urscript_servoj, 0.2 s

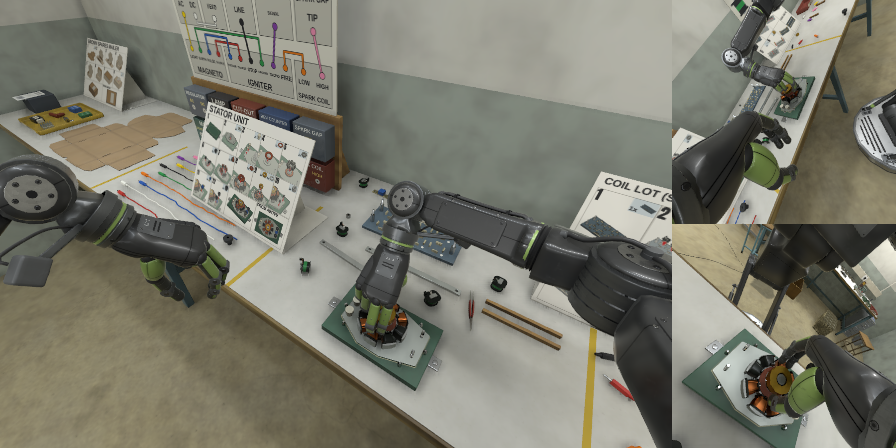R joints 79 18 -90 71 117 -93 -107, 434 -49 871, 1 1 -100, -93 38 0, 50, tips 15 14 124, 24 79 125, 7 79 126, -10 40 66, -21 39 60. L joints 84 81 -75 123 111 -66 -29, 360 251 1005, -1 1 -100, -36 93 1, 33, tips 15 -23 124, 24 -70 125, 6 -71 125, -10 -40 66, -22 -39 59. Torso joints 405. Base. Head 6 41. Camera 107 12 1382, 75 7 -66, 10 -100 0
servoj([1.3747, 0.3202, -1.5635, 1.2332, 2.0376, -1.6211, -1.8588]) # right
rq_move(122) # right
set_thumb([0.015, 0.014, 0.124]) # right
set_index([0.024, 0.079, 0.125]) # right
set_middle([0.007, 0.079, 0.126]) # right
set_ring([-0.010, 0.040, 0.066]) # right
set_little([-0.021, 0.039, 0.060]) # right
servoj([1.4639, 1.4207, -1.3121, 2.1541, 1.9420, -1.1433, -0.5141]) # left
rq_move(168) # left
set_thumb([0.015, -0.023, 0.124]) # left
set_index([0.024, -0.070, 0.125]) # left
set_middle([0.006, -0.071, 0.125]) # left
set_ring([-0.010, -0.040, 0.066]) # left
set_little([-0.022, -0.039, 0.059]) # left
set_torso([0.405])
set_base([0.000, 0.000, 0.0000])
set_head([0.0986, 0.7191])

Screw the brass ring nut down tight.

servoj([1.3767, 0.3176, -1.5658, 1.2320, 2.0341, -1.6223, -1.8553]) # right
set_thumb([0.014, 0.014, 0.124]) # right
set_index([0.024, 0.080, 0.125]) # right
set_little([-0.021, 0.039, 0.059]) # right
servoj([1.4640, 1.4201, -1.3121, 2.1530, 1.9425, -1.1433, -0.5150]) # left
set_thumb([0.015, -0.022, 0.124]) # left
set_ring([-0.010, -0.040, 0.065]) # left
set_little([-0.021, -0.039, 0.058]) # left
set_base([0.000, 0.000, -0.0004])
set_head([0.1006, 0.7184])
